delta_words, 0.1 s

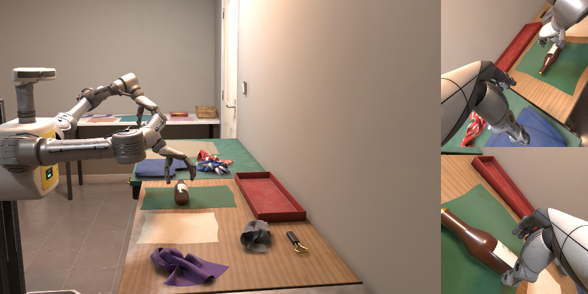R -166 483 1615, 15 96 -23, 98 -13 12, 80, tips 11 2 134, 24 99 136, 7 99 136, -11 100 132. L -343 310 1907, 0 100 0, -94 0 35, 97, tips 9 6 134, 25 -106 137, 6 -108 135, -11 -109 131. Base. Camera 571, 0 21 98, 100 -1 0

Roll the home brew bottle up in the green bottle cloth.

R left 8 near 8 tipaway 2 ccw 2 tipleft 1 close 18t502510500i500490500m500489500r500489500 L right 14 down 22 near 23 tipaway 0 close 16t502490500i500506498m500510500r500510500 B500500500
